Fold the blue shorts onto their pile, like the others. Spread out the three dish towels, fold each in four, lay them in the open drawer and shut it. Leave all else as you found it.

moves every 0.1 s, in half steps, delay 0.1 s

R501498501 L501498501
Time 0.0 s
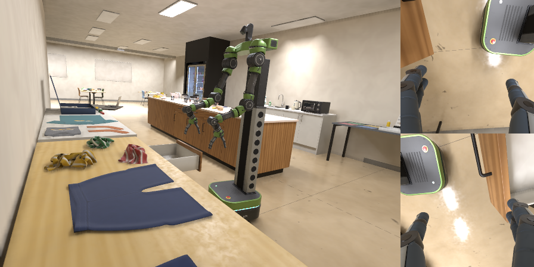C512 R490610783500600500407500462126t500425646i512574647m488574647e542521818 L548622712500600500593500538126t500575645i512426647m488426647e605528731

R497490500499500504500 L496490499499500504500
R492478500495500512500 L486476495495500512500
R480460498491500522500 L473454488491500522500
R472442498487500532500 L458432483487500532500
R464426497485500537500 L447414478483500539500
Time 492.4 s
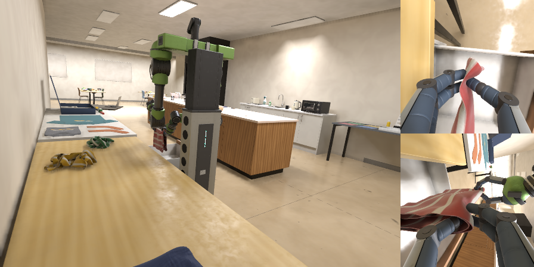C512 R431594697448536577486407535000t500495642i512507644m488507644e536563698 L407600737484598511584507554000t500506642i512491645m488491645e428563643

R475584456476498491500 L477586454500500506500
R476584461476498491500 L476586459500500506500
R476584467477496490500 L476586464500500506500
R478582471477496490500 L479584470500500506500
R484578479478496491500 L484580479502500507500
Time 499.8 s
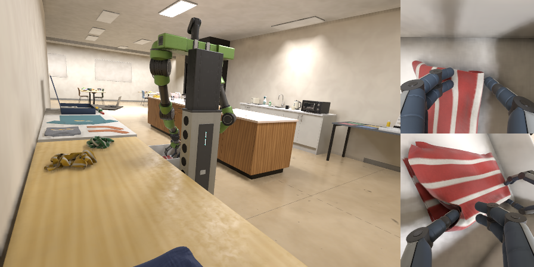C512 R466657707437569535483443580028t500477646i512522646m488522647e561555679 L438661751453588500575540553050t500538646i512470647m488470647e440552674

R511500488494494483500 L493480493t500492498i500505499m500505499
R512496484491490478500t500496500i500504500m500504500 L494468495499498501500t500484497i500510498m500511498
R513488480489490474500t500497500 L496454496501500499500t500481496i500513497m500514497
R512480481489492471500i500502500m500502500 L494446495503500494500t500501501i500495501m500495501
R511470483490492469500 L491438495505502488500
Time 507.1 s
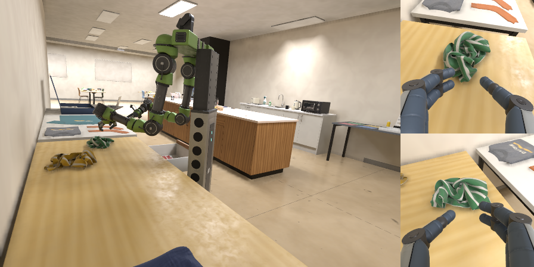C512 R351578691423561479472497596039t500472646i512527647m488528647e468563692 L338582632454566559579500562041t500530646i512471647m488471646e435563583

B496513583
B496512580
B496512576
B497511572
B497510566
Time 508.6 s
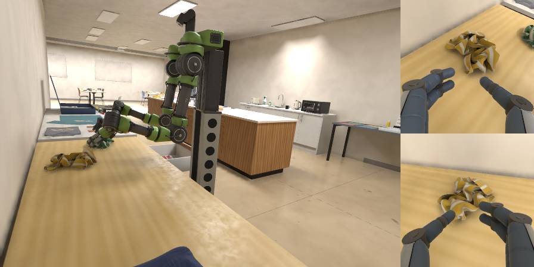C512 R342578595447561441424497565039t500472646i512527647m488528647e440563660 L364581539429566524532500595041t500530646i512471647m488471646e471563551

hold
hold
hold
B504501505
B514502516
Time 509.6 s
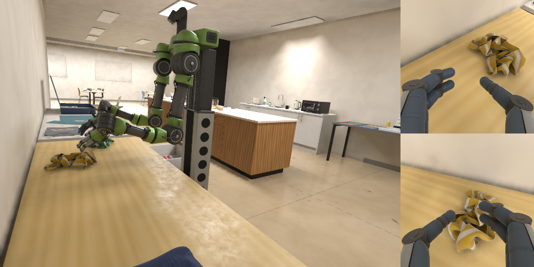C512 R331578567456561434416497554039t500472646i512527647m488528647e421563647 L360581514426566514519500598041t500530646i512471647m488471646e466563542

B539508546
B527505532
B513502516
hold
hold
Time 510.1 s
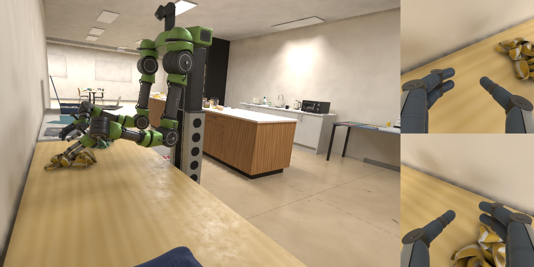C512 R325578540464561429410497543039t500472646i512527647m488528647e403564629 L361582491425566506507499600041t500530646i512471647m488471646e462563531

hold
hold
hold
hold
hold
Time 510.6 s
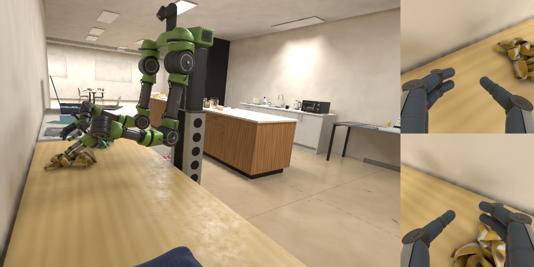C512 R325578541464561429410497543039t500472646i512527647m488528647e403563629 L361582492425566505507500600041t500530646i512471647m488471646e461563531

hold
hold
hold
hold
hold
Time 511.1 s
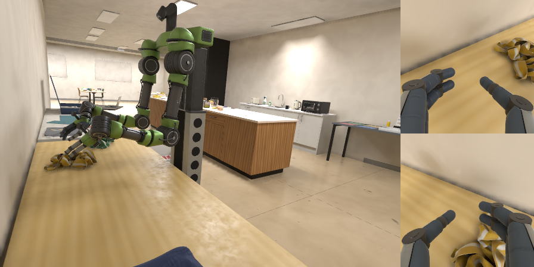C512 R325578541464561429410497543039t500472646i512527647m488528647e403563629 L361581492425566505507500600041t500530646i512471647m488471646e461563531

R501502501 L501502501
R503512503e499514499 L503512503e499514499
R503530503e499532499 L503530503e499532499
R501548501e499548499 L501548501e499548499
R500556500e499556499 L500556500e499556499
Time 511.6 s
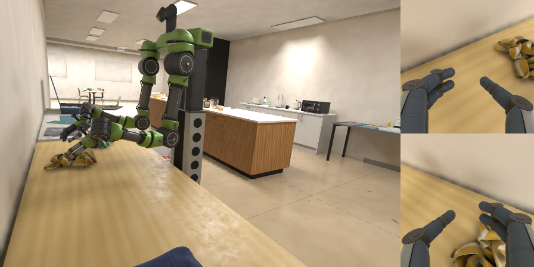C512 R325581541464561429410497543039t500472646i512527647m488528647e403565629 L361584492425566505507500600041t500530646i512471647m488471646e462565531

R500552500e499556499 L500552500e499556499
R501538501e499544499 L501538501e499544499
hold
hold
hold
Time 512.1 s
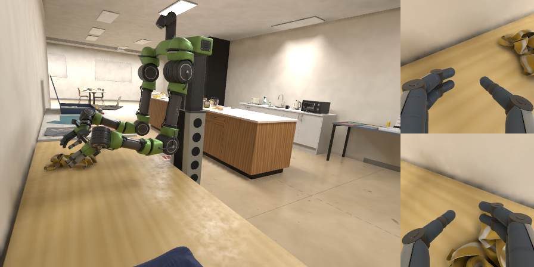C512 R325589541464561429410497543039t500472646i512527647m488528647e403575629 L361593492425566505507500600041t500530646i512471647m488471646e462574531

hold
hold
R497500506499498507500
R492500512499494516500
R483500522501490528500
R476502529502486537500
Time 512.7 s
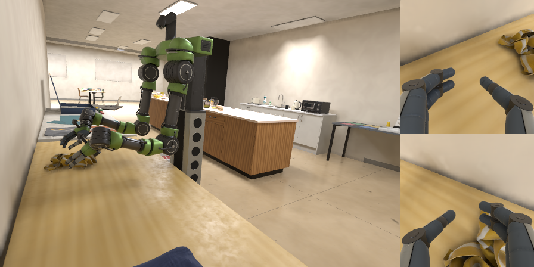C512 R324589542463559428409493542039t500472646i512527647m488528647e403575629 L361593492425566505507500600041t500530646i512471647m488471646e462574531

R473502535502482542500
R472504537502480545500
R472504537502480545500
R469504537503478547500i500499500m500499500
R469502537505476545500
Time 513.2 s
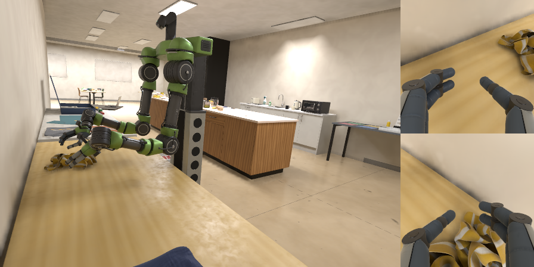C512 R318590548456548424411467530039t500472646i512527647m488527647e404575630 L361593492425566505507500600041t500530646i512471647m488471646e462574531

R469502537506476544500
R469502537507474542500
R469502537507472542500t500502500
R468502535506472541500t500501500
R468502535507470539500
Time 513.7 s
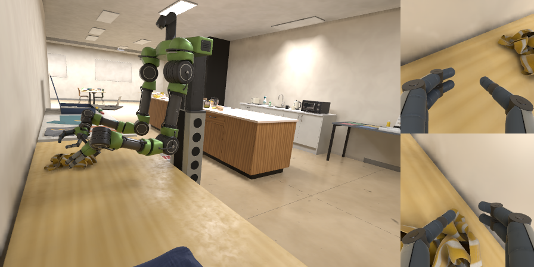C512 R312590555457539418421440513037t500472646i512527647m488527647e403575631 L361593492425566505507500600041t500530646i512471647m488471646e462574531

R468500535509470538500
R469500537509468538500i500499500m500499500
R470500535510466536500
R468502535510466536500
R469504534510464534500
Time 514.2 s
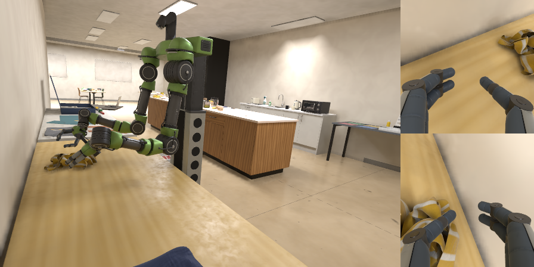C512 R306590562467533412438422494036t500473646i512526646m488526647e397574630 L361593492425566505507500600041t500530646i512471647m488471646e462574531

R468504535511464532500t500502500
R469506534511462532500t500501500
R469506534513462531500
R469508534511460529500
R469508534511460526500i500499500m500499500
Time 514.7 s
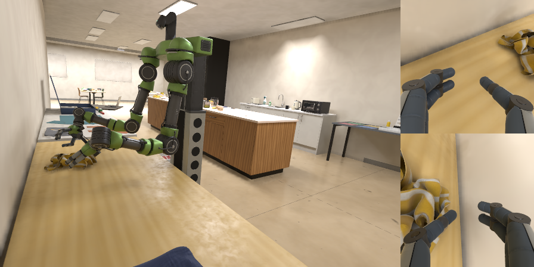C512 R300592569482534408461412475035t500474646i512526646m488526647e388572630 L361593492425566505507500600041t500530646i512471647m488471646e462574531

R469510534511458526500
R470510532512458525500
R470510532512458525500
R472510531511458524500t500501500
R470510530512456522500
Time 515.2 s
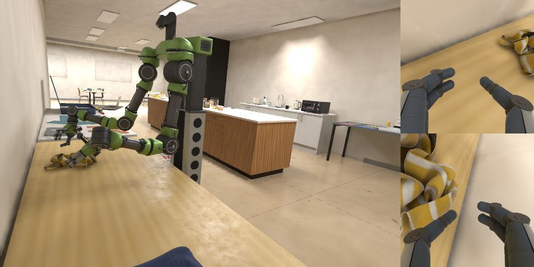C512 R294594575502540408486410460034t500474646i512525646m488525647e376568630 L361593492425566505507500600041t500530646i512471647m488471646e462574531

R470508530512454519500
R469508531512454519500
R470508530511454518500t500501500
R471512528512454516500i500499500m500499500
R474514525511454515500
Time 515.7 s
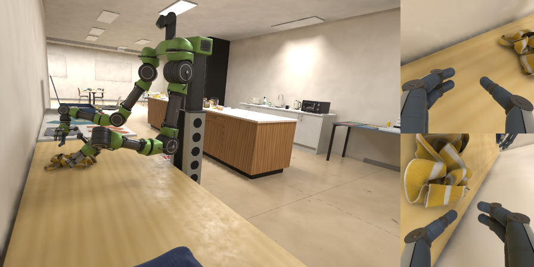C512 R288597582526549417514413453033t500475646i512525646m488525646e361560629 L361593492425566505507500600041t500530646i512471647m488471646e462574531

R477518522512454514500
R480520519510452512500t500501500
R485526513512452511500t500500499
R489532509510452509500t500499500
R492536506510452509500t500499500
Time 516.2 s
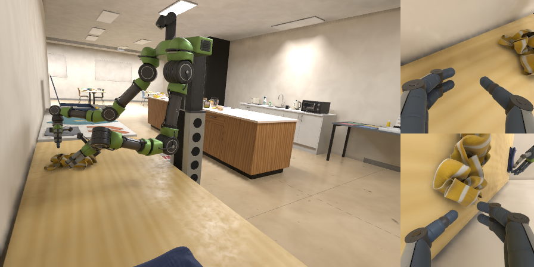C512 R284601585545557431534418454031t500476645i512524646m488524646e352553627 L361593493425566505507500600041t500530646i512471647m488471646e462574531

R493538505509452508500
R493538505510450507500t500504499i500497499m500497499
R493536505509452505500t500500501i500501500m500500501
R496530502507458504500t500503500i500498500m500498500
R497524503506466503500t500499500i500500501m500500501
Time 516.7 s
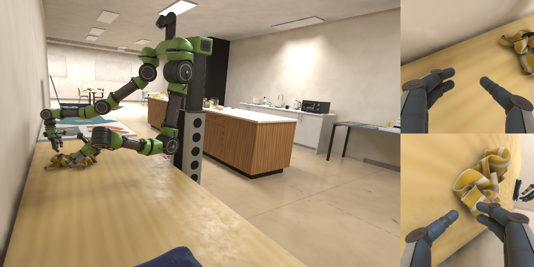C512 R282609587562562452551422464030t500476645i512523646m488523647e341542622 L361593493425566505507500600041t500530646i512471647m488471646e462574531

hold
L503498500
R504500501501496501500
Rm500500499
hold
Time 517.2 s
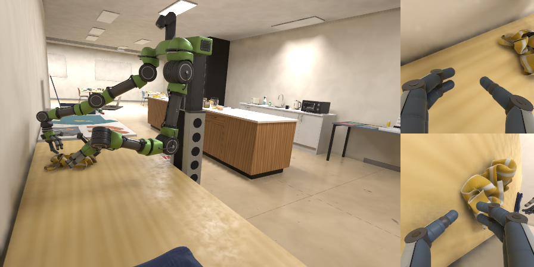C512 R282612587567564462555423468030t500476645i512523647m488523647e334531619 L361593492425566505507500600041t500530646i512471647m488471646e462574531

hold
R506494500501508501500
R509488502503516503500
R513482504506528503500
R517476505507538504500
R520472505509544502500
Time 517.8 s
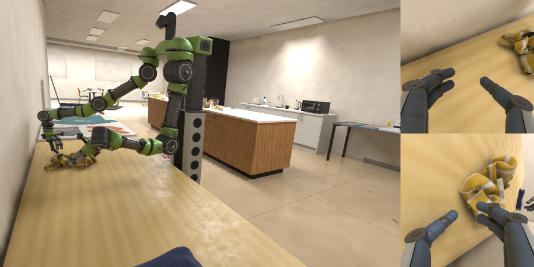C512 R282610587562565457553424462030t500476645i512523647m488523646e341542621 L361593492425566505507500600041t500530646i512471647m488471646e462574531

R520472505507546504500
R517470505506548503500
R517470505506548503500
R517472505506548503500
R517472505504548504500
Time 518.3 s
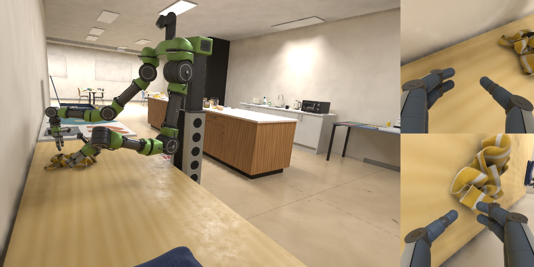C512 R285606588547569444541428445030t500476645i512523647m488523646e352553624 L361593492425566505507500600041t500530646i512471647m488471646e462574531

R519472503504548504500
R520474505503548503500
R524478503503546503500
R528486502502546504500
R531490499502548504500
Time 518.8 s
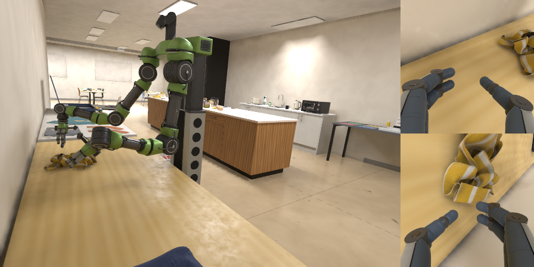C512 R288601588525572435523430432030t500476645i512523647m488523646e363561626 L361593492425566505507500600041t500530646i512471647m488471646e462574531

R532492497502548504500
R532492497499548504500
R534494499499548504500
R534494499499548504500
R534494499499548504500
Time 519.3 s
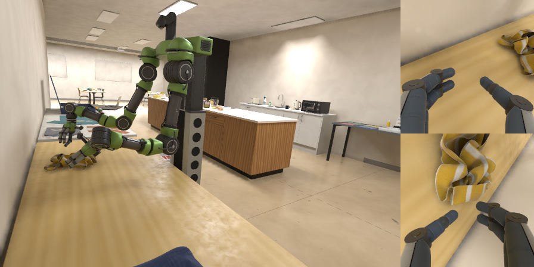C512 R293599588500573431502431427030t500476645i512523647m488523646e376568628 L361593492425566505507500600041t500530646i512471647m488471646e462574531

R532494497499548504500
R532494497496548504500
R532494497496546504500
R532496497496548504500
R531498496496548504500
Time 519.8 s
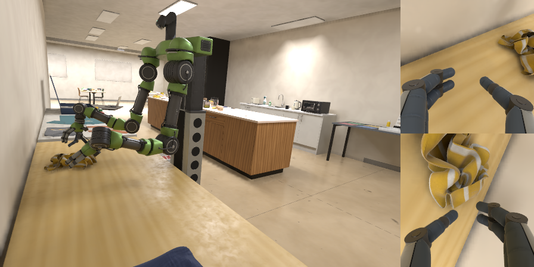C512 R298599587476572435480430431030t500476645i512523647m488523646e389572629 L361593492425566505507500600041t500530646i512471647m488471646e462574531

R529502494496548504500
R528508493493548505500
R525512490493546505500
R524516489493546505500
R524518489493546505500
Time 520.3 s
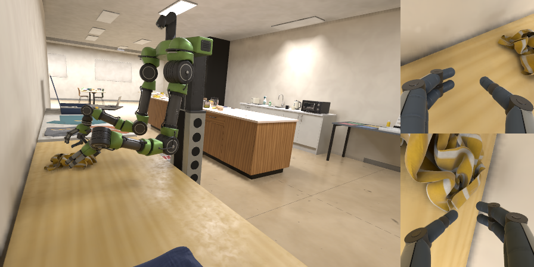C512 R303599586453569444461427443030t500476645i512523647m488523646e401575631 L361593492425566505507500600041t500530646i512471647m488471646e462574531

R521518489490548505500
R522518491490548505500
R521518489490548505500
R521518489490546505500
R518516489492540503500
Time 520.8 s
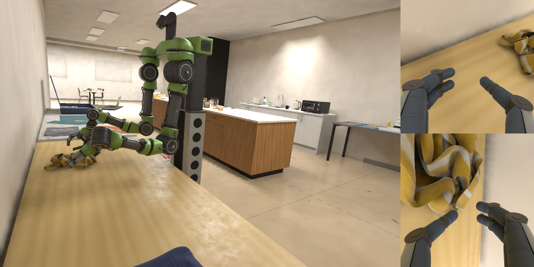C512 R307603584434564460447423464030t500476645i512523647m488523646e412575634 L361593492425566505507500600041t500530646i512471647m488471646e461574531

R515512492493532502500
R511506497494520500500
hold
hold
R501500501
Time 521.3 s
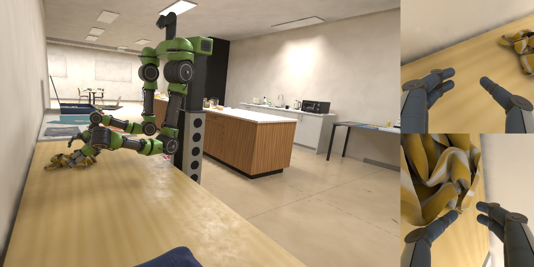C512 R309605583427562470443421477030t500476645i512523647m488523646e414575635 L361593492425566505507500600041t500530646i512471647m488471646e461574531

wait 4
R499498501
hold
hold
hold
R491504498i500499499
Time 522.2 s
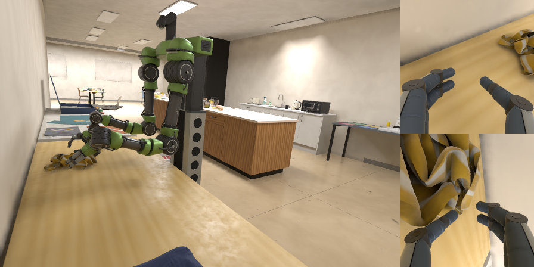C512 R309605583427562470443421477030t500476645i512523647m488523646e414575635 L361593492425566505507500600041t500530646i512471647m488471646e461574531

R483512492
R473518488t500503499i500496499m500498500
R470520489t500499500i500501500m500501500
R473518488t500504499i500497499m500497499
R476516491t500508498i500494499m500494499
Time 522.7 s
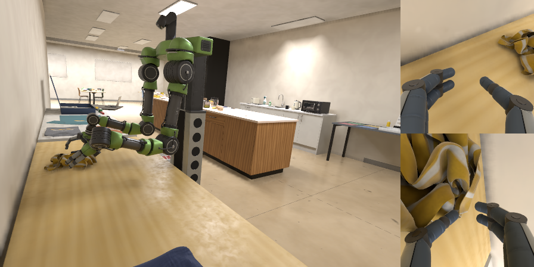C512 R304608581427562470443421477028t500477645i512521646m488523646e411575633 L361593492425566505507500600041t500530646i512471647m488471646e461574531

R478514491t500511497i500492498m500492498
R480512492t500497501i500503501m500502501
R478510491
R478506491
R478504491t500497501
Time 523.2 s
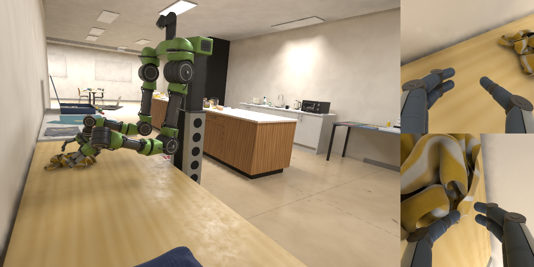C512 R300611579427562470443421477025t500479645i512520646m488521646e407575631 L361593492425566505507500600041t500530646i512471647m488471646e462574531

R477502490
R477502490
R478502491
R484502494
hold
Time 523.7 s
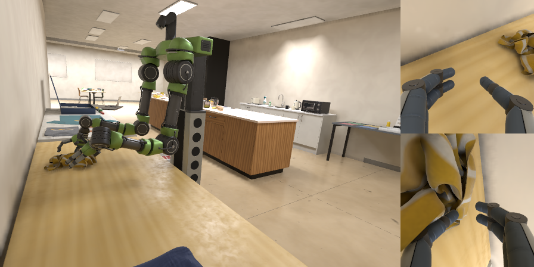C512 R295612577427562470443421477028t500477645i512522646m488522647e402575629 L361593492425566505507500600041t500530646i512471647m488471646e462574531

hold
hold
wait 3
R510498504
R520496508
R527496509
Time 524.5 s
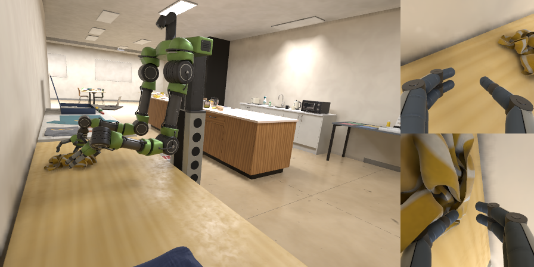C512 R294612577427562470443421477028t500477645i512522646m488522647e401575629 L361593492425566505507500600041t500530646i512471647m488471646e462574531

R532494510
R532494510
R529496510
R520498508
R512498505
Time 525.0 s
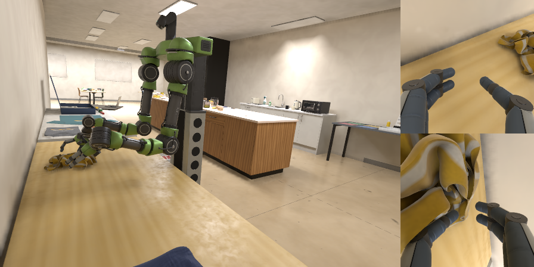C512 R300611579427562470443421477028t500477645i512522646m488522647e407575631 L361593492425566505507500600041t500530646i512471647m488471646e462574531

hold
hold
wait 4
R496502496
R491504492
R484506488
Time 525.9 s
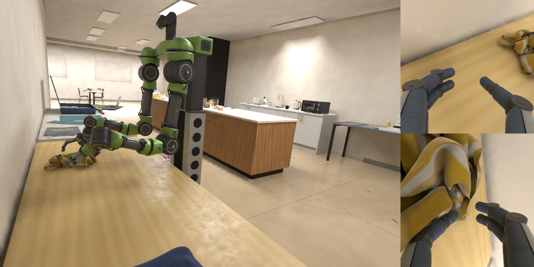C512 R301611579427562470443421477028t500477645i512522646m488522647e407575631 L361593492425566505507500600041t500530646i512471647m488471646e462574531

R483506489
R481506494
R481502497
R482500502
R482500502
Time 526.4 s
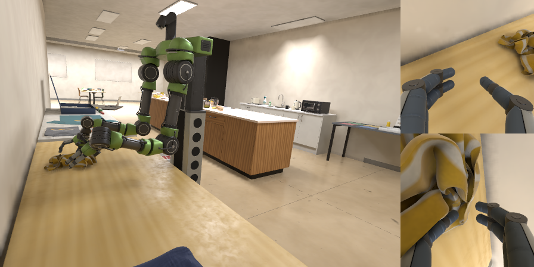C512 R297613577427562470443421477028t500477645i512522646m488522647e404575630 L361593492425566505507500600041t500530646i512471647m488471646e462574531

R482498502
R483496501
R483494501
R486494501
hold
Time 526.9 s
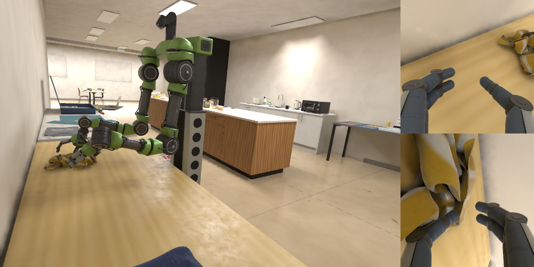C512 R293612577427562470443421477028t500477645i512522646m488522647e400575628 L361593492425566505507500600041t500530646i512471647m488471646e462574531

hold
hold
hold
R497498500
R492498500
R487500499
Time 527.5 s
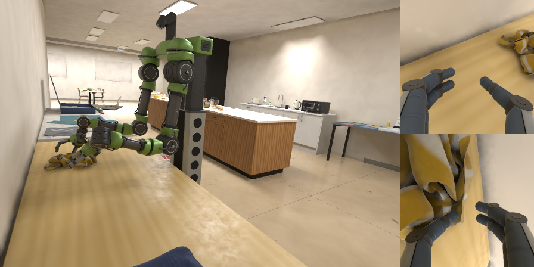C512 R292612577427562470443421477028t500477645i512522646m488522647e400574628 L361593492425566505507500600041t500530646i512471647m488471646e462574531

R484500499
R487500499
R487500499
R492498500
hold
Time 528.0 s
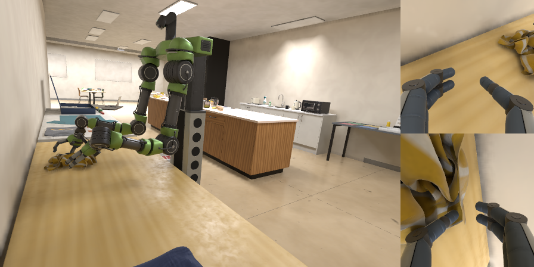C512 R289612577427562470443421477028t500477645i512522646m488522647e397574627 L361593492425566505507500600041t500530646i512471647m488471646e462574531

hold
hold
R500494500505506491500t500499500
R499490499508510483500i500501500m500501500
R494488497510514474500
R494488497509514473500
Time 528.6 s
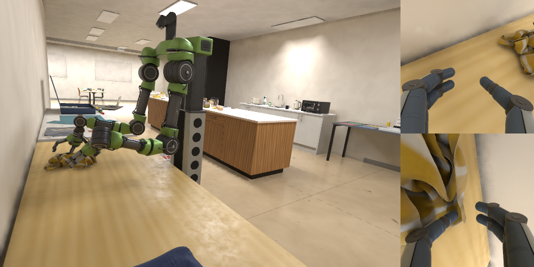C512 R289612577429565472440424477029t500476645i512522646m488522647e395573626 L361593492425566505507500600041t500530646i512471647m488471646e462574531

R496490499508510480500
R500492500505506488500
hold
hold
hold
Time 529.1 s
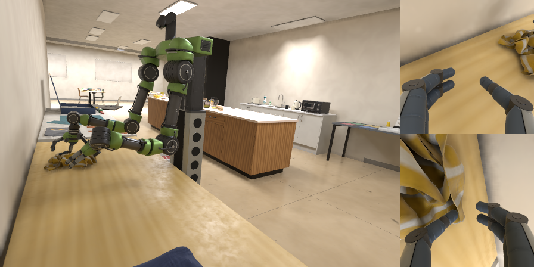C512 R288610577436574480429433478030t500476645i512523646m488523647e388571622 L361593492425566505507500600041t500530646i512471647m488471646e462574531

hold
R500500500
L501494501
R501502501e500488500 L501488501e499488499
Re501480501 L501478501e499478499
Re501468501 L501470501e499468499
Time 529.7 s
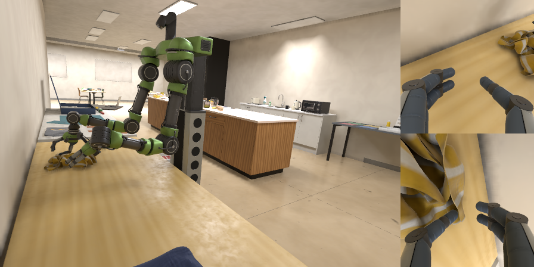C512 R288611577436574480429433478030t500476645i512523646m488523647e388570622 L361591492425566505507500600041t500530646i512471647m488471646e462573531

Re501462501 L501464501e499462499
R501500501e501456501 L501456501e499456499
Re501450501 L501450501e499450499
Re501446501 L501446501e499446499
Re500444500 L501444501e499444499
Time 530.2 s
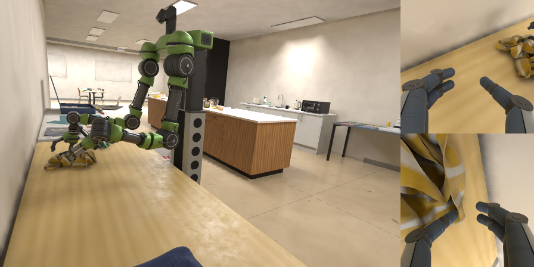C512 R288611577436574480429433478030t500476645i512523646m488523647e388564622 L361584492425566505507500600041t500530646i512471647m488471646e462567531

Re499444499 L501444501e499444499
Re497446500 L503446500e499446499
R501498501e496448499 L503450500e499450499
Re496454499 L503456500e499456499
R501496501e496462499 L501462501e499462499
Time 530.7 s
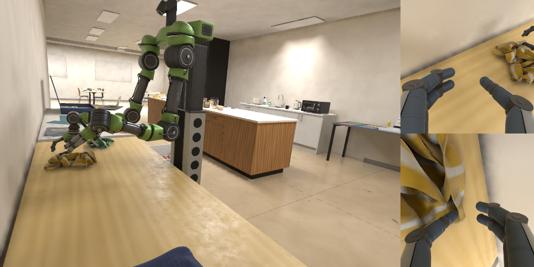C512 R288611577436574480429433478030t500476645i512523646m488523647e388552622 L361573492425566505507500600041t500530646i512471647m488471646e462554531

Re496470499 L501470501e499472499
L501480501e499480499
hold
hold
hold
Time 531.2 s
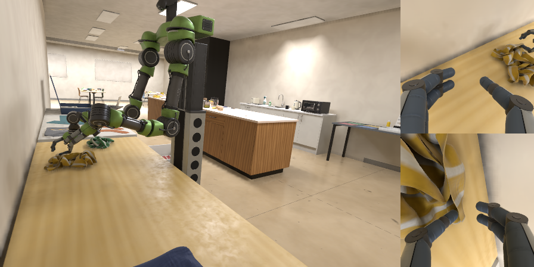C512 R288611577436574480429433478030t500476645i512523646m488523647e388548622 L361569492425566505507500600041t500530646i512471647m488471646e462551531

hold
R500498500501504490500i500501500
R499498501503508481500t500499500m500501500
R497498500505510474500
R494498500507510471500t500499500i500501500m500501500
R494500500507510469500
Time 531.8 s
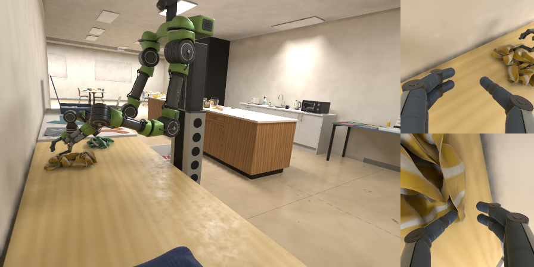C512 R288611577442580484422440480031t500475645i512523646m488524647e384546621 L361569492425566505507500600041t500530646i512471647m488471646e462550531

R494500500507512469500t500499500i500501500m500501500
R497500500506512470500
R497500500507512471500t500499500i500501500m500501500
R497500500507510471500
R494500500507510471500
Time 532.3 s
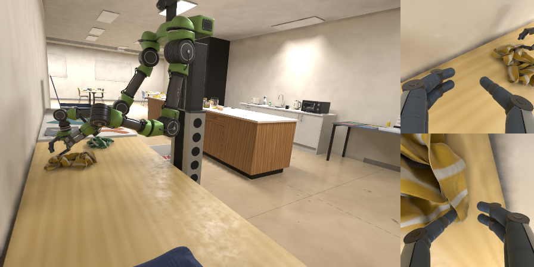C512 R287612577459591491411458484034t500474645i512525647m488525647e373541616 L361569492425566505507500600041t500530646i512471647m488471646e462550531

R497500500505508477500
R499498501
L501498501
hold
hold
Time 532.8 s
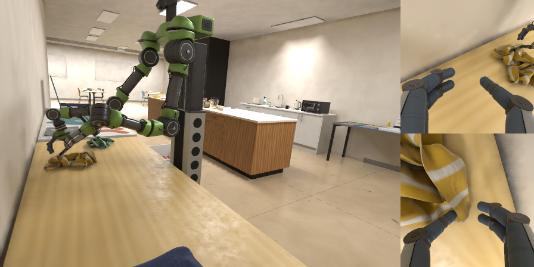C512 R286612577470595495406470487034t500474645i512525647m488525647e364535612 L361569492425566505507500600041t500530646i512471647m488471646e462550531

hold
R503496500499494510500t500501500m500499500
R503492497497486519500t500504499i500497499m500497499
R506488497495480526500t500502500i500498500m500498500
R504484496493478529500t500505499i500496499m500496499
